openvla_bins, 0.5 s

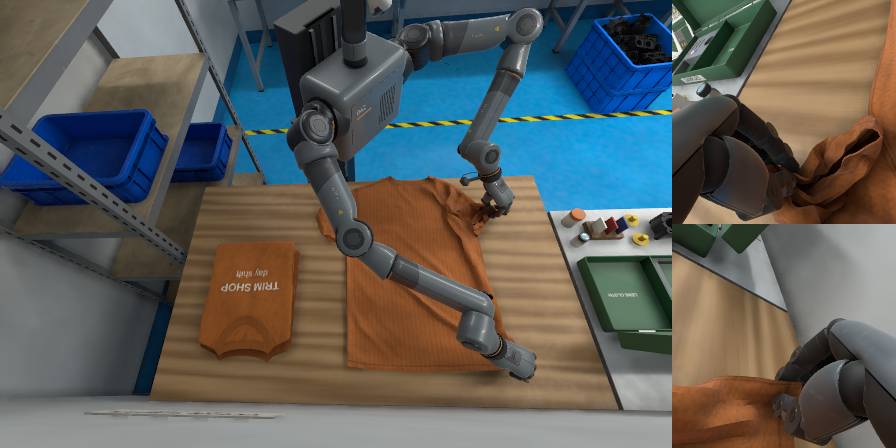R 470 367 809, 28 55 79, 85 24 -47, 0, tips 18 48 119, 25 59 125, 6 56 124, -13 53 121. L 516 -44 1025, 7 47 88, -73 -58 37, 0, tips 17 -47 120, 25 -60 125, 6 -61 125, -13 -54 121. Base. Camera 957, -8 -48 -87

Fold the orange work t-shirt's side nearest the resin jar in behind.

128 128 128 128 128 128 0 128 128 128 128 128 128 128 128 128 128 128 128 140 128 130 128 130 132 0 128 128 128 128 128 128 128 128 128 128 128 128 128 128 128
